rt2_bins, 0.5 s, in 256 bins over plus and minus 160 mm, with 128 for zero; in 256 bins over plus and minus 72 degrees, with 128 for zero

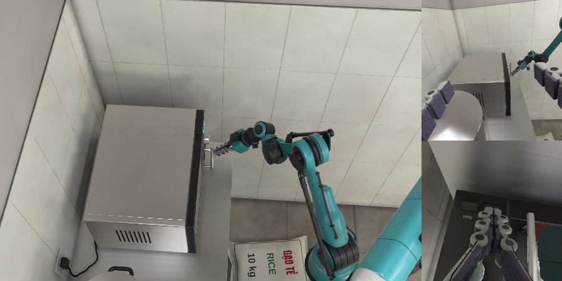R 463 -650 86, 71 3 -70, 1 100 5, 0. L 577 125 537, 6 -100 -7, -99 -7 12, 116. Camera 411 405 1968, 4 -51 -86, -100 -7 0

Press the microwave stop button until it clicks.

0 129 128 125 126 128 129 255 128 128 128 128 128 128 0
